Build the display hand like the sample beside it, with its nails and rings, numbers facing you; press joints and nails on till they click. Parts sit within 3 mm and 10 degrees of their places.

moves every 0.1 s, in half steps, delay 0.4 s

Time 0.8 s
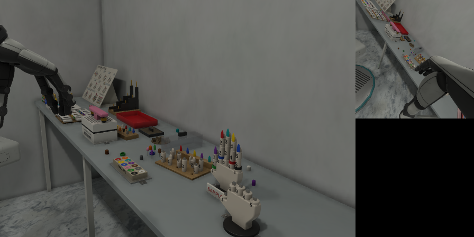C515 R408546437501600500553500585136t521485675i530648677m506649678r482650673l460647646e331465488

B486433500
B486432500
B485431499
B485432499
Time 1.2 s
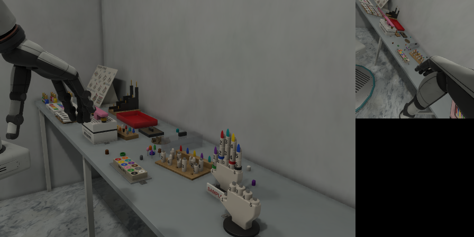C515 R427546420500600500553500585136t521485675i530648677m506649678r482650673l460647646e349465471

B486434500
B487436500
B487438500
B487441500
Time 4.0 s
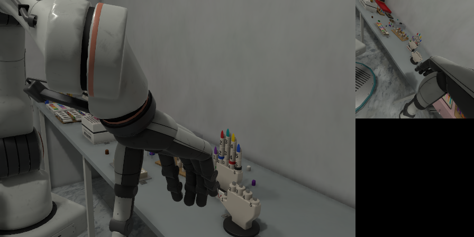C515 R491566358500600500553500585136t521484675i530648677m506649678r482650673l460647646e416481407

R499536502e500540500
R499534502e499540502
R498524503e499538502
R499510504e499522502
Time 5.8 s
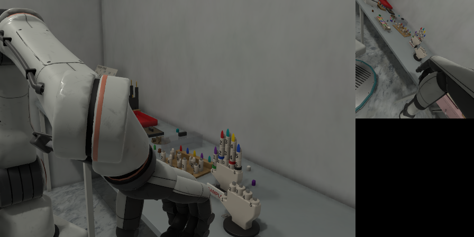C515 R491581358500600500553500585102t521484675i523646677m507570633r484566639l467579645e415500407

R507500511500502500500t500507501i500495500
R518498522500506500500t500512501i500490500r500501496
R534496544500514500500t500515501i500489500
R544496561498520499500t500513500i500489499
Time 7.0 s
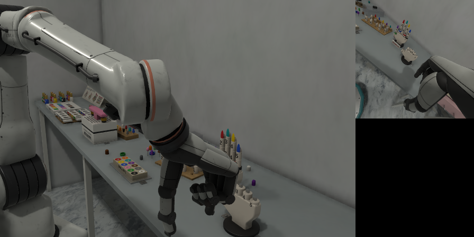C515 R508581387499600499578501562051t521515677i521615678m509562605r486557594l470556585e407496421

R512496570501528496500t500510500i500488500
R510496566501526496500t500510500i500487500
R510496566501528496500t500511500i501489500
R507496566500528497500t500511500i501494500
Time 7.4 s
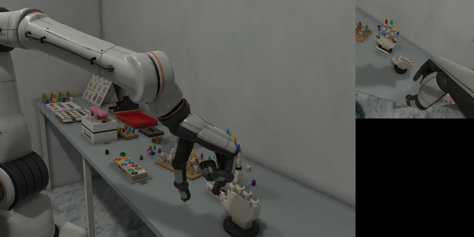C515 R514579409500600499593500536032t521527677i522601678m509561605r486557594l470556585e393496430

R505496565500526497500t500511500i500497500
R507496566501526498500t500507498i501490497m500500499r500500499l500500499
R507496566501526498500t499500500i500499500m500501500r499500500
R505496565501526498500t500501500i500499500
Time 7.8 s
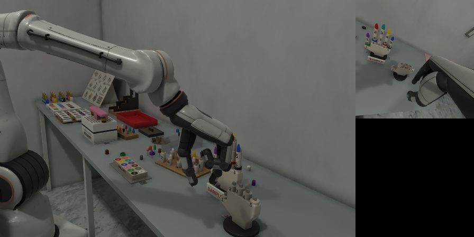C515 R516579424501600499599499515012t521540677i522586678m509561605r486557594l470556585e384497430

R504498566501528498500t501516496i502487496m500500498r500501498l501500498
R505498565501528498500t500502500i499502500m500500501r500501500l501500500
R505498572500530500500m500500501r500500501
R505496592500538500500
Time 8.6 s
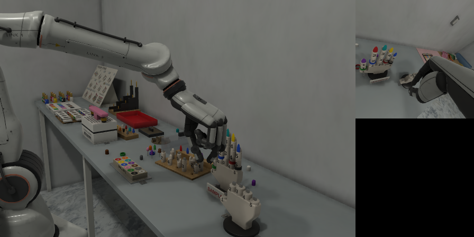C515 R519578451502600498597498475000t521552676i523580677m509562605r486557593l470556584e388497423

R498500630502544501500
R494506622502540501500
R494516612500536503500
R494532596502528504500
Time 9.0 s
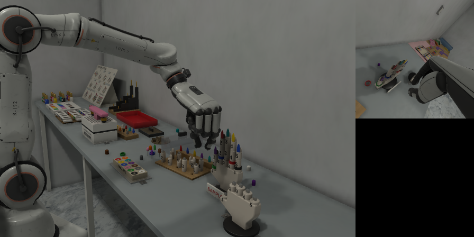C515 R519577480503600497579496438002t521549676i522583678m509562606r486557594l470556584e406496432

R493548581503522502500
R495560562503516502500
R497562543502510501500
R499550524502506501500
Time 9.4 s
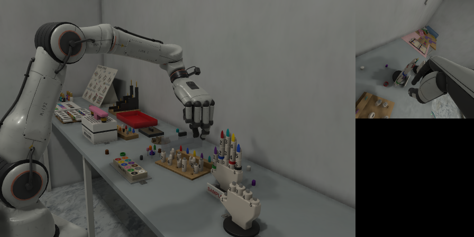C515 R518578506503600496557495418002t521549676i522583678m509562606r486557594l470556584e424503454

R498534509
R500514500
hold
R500498497
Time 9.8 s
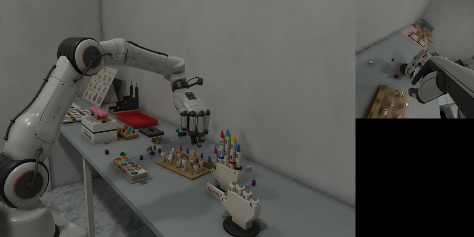C515 R517591519502600495548495412002t521549676i522583678m509562606r486557594l470556584e432512468

hold
R500500497t500496500i499505500
R500510497502494501500t500495500i499506500
R500522497502490501500
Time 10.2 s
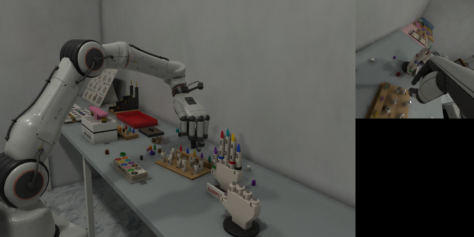C515 R517594520502600496547496412002t521549676i522583678m509562606r486557594l470556584e433514469

R500540497503492500500
R500550497501494498500
R500558497500496500500
R498552499
R497542498
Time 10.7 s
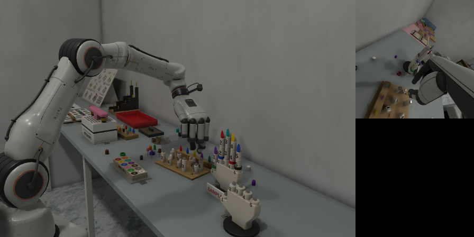C515 R517597519501600497551496414009t521545676i522587678m509562606r486557594l470556584e432513468

R498530499t500503500i500498500
R498518499t500504500i500497500
R498510499t500504500i500497500
Rt500504500i500496500
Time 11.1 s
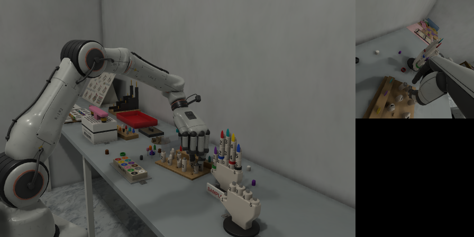C515 R517607519501600497553497415009t521545676i522588678m509562606r486557594l470556584e433514470

Ri500499500
Rt501503499i501496499m500500499r500500499
Rt501511496i502489496m500500495r500500496l500500497
Rt502518494i503482494l501500496
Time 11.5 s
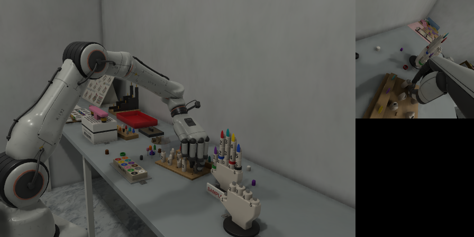C515 R517614519502600497553497415005t521548676i522586678m509562606r486557594l470556584e434515471

R500498497i503483494m500500495r500500496l501501496
Rt502518494i503483494m500500496r500500496l501501496
R500496497m500500496r500501496
R500496497i502483494m500500496r500501496l500501497
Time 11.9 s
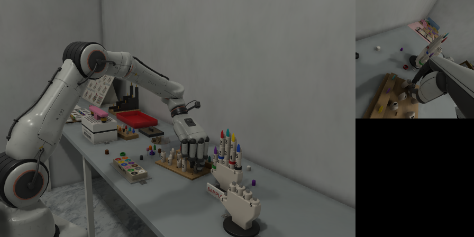C515 R517614519502600497553497415002t521549676i523584678m509562604r486557593l470556584e434515471

Rm500500496r500501496l500501497
Rm500500496r500501496l500501497
Rm500500496r500501496l500501497
R498488499m500500496l500501497
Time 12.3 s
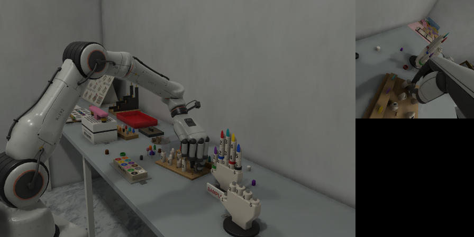C515 R517614519502600497553497415001t521550676i523583677m509563598r486557587l470557578e434515471

R500474497m500501496r499502498l500501498
R497458490
R493452477
R488456460r500502499
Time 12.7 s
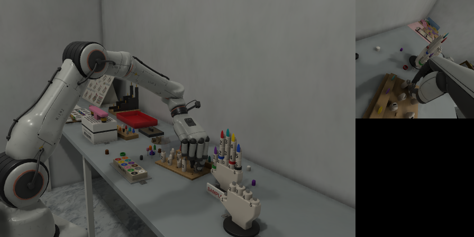C515 R517614519502600497553497415001t521550676i523583677m509563593r486558582l469558574e434515471

R485472448
R482496438
R479518428
R480530431
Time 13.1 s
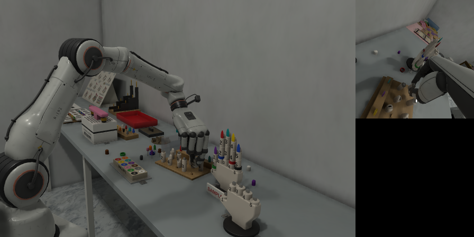C515 R517606517502600497553497415002t521550676i522583677m509564589r485560580l469559573e432512467

R481532440
R488530460
R493530479
R495524494
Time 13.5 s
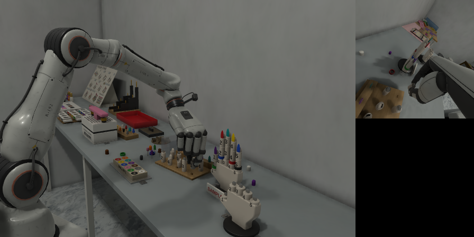C515 R513605504502600498553497415002t521550676i522583677m509564589r486561580l469559572e426506458

R495518496
R494512498
R497508500
R500504500
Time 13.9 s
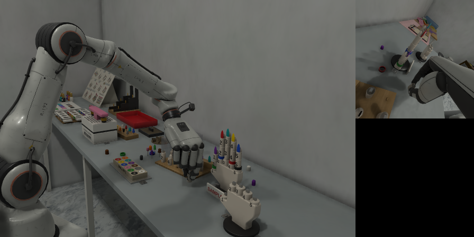C515 R510612495502600498553497415002t521550676i522583677m509564589r486561580l469559572e424504454

hold
R500500497
hold
Rt503517495
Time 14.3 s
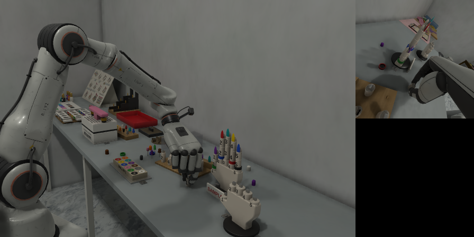C515 R510615495502600497553497415002t521550676i522583677m509564589r486561580l469559572e425504455

R498498499t501508498i501492498
Rt499500500i500501500
Rt500499500
Rt500499500i500501500
Rt501498500i500501500
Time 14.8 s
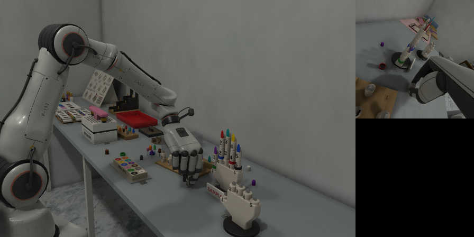C515 R510616494502600497553497415002t521550676i522583677m509564589r486561580l469559572e425504455

Rt500498500i499502500
hold
Rt500498500m500500503r500499502l500499502
Rt500498500i500502500m500496506r500500505l500500504
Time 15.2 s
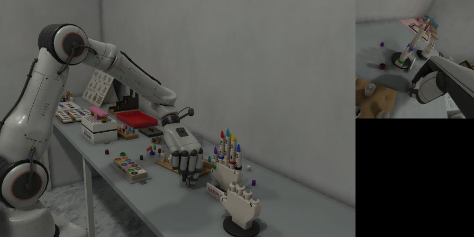C515 R510616494502600497553497415005t521548676i522585678m509564589r486561580l469559572e425504455

Rt500498500m500499507r500498505l500499506
Ri500501500m500497508r500497509l502496506
Rm499501510r500498507l502496505
Rr500501505l501498504
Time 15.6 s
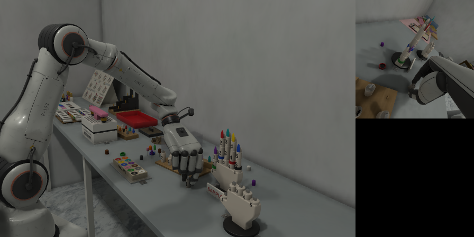C515 R510616494502600497553497415008t521546676i522587678m509564590r486561580l469559573e425504455

Rr500500503
Rm500500502l500500502
R498488499r500499502l501500502
R498474499m500500501
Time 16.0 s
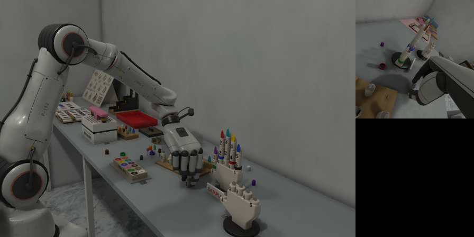C515 R510616494502600497553497415009t521544676i522589678m509560600r486557590l470555580e425504455

R500458500500496500500t500504500i500496500
R501446498500490500500
R500448497500478500500i500495500
R500460497500466500500t501504499i501495499
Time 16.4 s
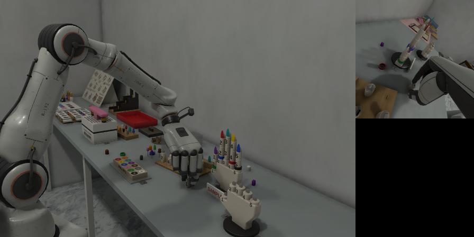C515 R510615494502600497553497415010t521544676i522589678m509561605r486557593l470555584e425504455

R498470499500458500500t502519494i503481493m500500496r500500497l500501498
R500468500501450498500t500502499i500497499m500501500r500499500l500501500
R500470497501448498500t501511496i502489496m500500498r500500498l500501498
R500472497501446498500t501511496i502489496m500500495r500500496l501501496
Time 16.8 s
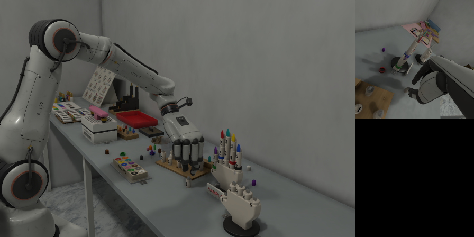C515 R510605494502600497561497420004t521548676i522585678m509562605r486557594l470555584e420501450

R498476499500446500500t503523491i504477490m500500495l501501496
R500482497500448500500t499491503i498509503m500500504r500500503l500499503
R501488498503448500500t499493502i497508502m500500503r499500502l500499503
R500494497503448500500t498491503i497511503m500500505r499500503
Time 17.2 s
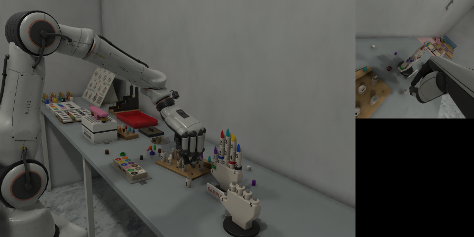C515 R510599494503600498585496447000t522556674i524575675m509562604r486557592l470556583e411498440

R500498497503448500500i498506502r500500502l500500502
R501504498503448500500r500500502
R501508498503454500500
R500516497503462500500l501500500
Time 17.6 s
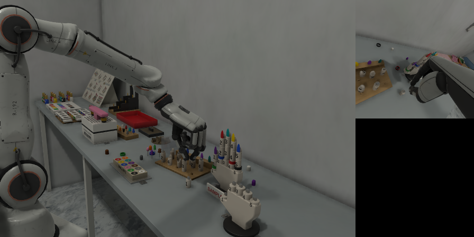C515 R510595494503600499599497485000t522553675i524579677m509562604r486557592l470556583e403496430

R502520497501474498500
R502524497501486498500
R500520500503494500500
hold
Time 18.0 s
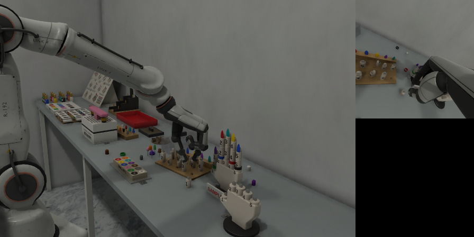C515 R510596494503600500597497524003t521549677i522585679m509562606r486557594l469556585e399496426

hold
hold
hold
hold
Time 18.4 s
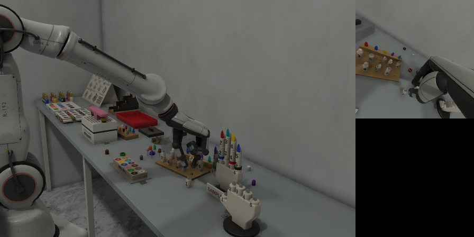C515 R511600494504600501593496537003t521548677i522585679m509562606r486557594l470556585e399496427

R500500500
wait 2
R498502499500498500500i500501500
R496508499500488500500t500495500i499505500
R496514499500476500500
R496520499500472500500
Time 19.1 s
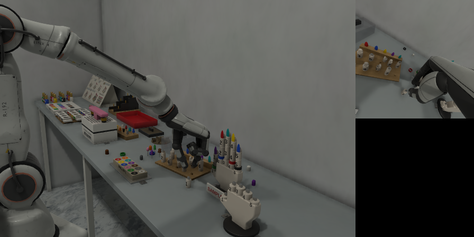C515 R511601494504600502593496537003t521548677i522585679m509562606r486557594l470556585e399496427

R496528499500472500500i500502500
R496534499500478500500
R498536499
R498536499
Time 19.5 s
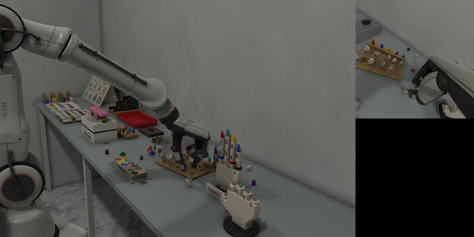C515 R510603494504600501588496548010t521544677i522589679m509562606r486557594l470556585e400496427

R498532499
R500526500t500504500i500495500
R500518500t500505500
R498510499i501494500
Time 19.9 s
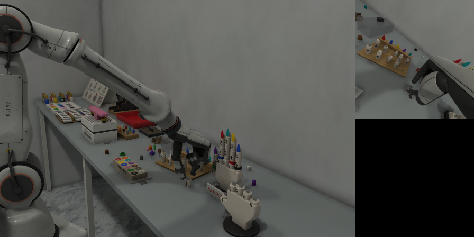C515 R509611494503600501581497559011t521544676i522589678m509562606r486557594l470556585e404496429

Rt501504500i501494500
Rt501501499i501497499
R500498500500498500500t501509497i501491496m500500497r500500498l500500498
Rt502517495i503484494m500499495r500500496l501500496
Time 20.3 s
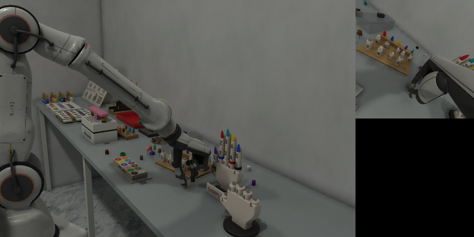C515 R509616495503600502581496559005t521547677i522585679m509562606r486557594l470556585e407496431

Rt502520494i503481493r500500496
Rm500500495r500500496l501501496
R498494499m500500495r500500496l501501496
R500478497r500501496
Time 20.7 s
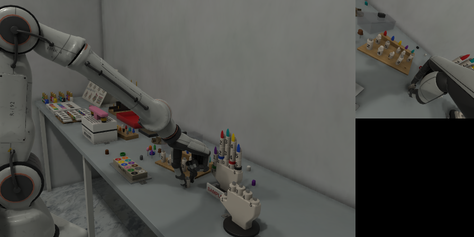C515 R509616494503600502580496559003t521548676i523582678m509562604r486557593l470556583e407496431

R504462495m500500496r500501496l500501497
R511452483500502500500m500500496r500501496l500501497
R521448466
R533448444500502500500m500500496r500501497l500501497
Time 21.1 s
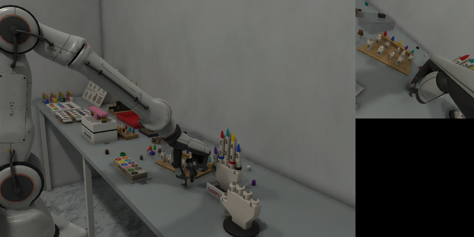C515 R509615494503600502580496559001t521549676i523582678m509562598r486557587l470557578e407496431

R545448426500506500500
R553446412499508502500m500501497r499502498l500501498
R558442406499508502500
R558440406499506502500m500502498r499502499
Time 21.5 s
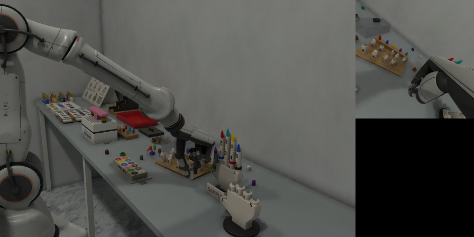C515 R513605489503600502581496558001t521549676i523582678m509562593r486558583l470558575e402496428

R552448414497506500500
R543460427497506500500
R533480444498504499500
R527504455
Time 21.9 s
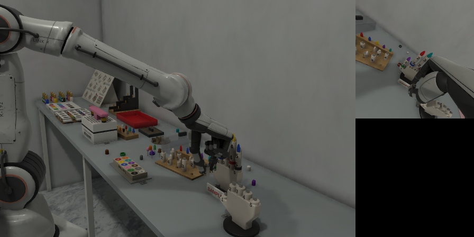C515 R524593470503600503584496554002t521549676i523582678m509563590r486559580l469559573e402496427

R520522467497502500500
R512528481
R503524492
R498514499
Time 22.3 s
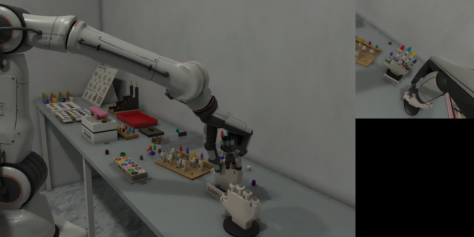C515 R533586455503600502586496551002t521549676i523582678m509564589r485560580l469559572e405496427

hold
hold
hold
R499508502
